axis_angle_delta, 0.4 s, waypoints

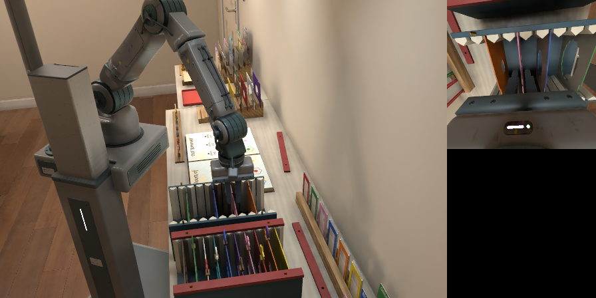R -123 -480 127, 0 0 -100, -46 89 0, 14. Base. Camera -981 -807 847, 79 32 -52, 34 -94 -5

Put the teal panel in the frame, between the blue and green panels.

position: 4.8 1.1 5.6; rotation: -0.13 0.03 0.99 0.5
base: 0.0 0.0 0.0
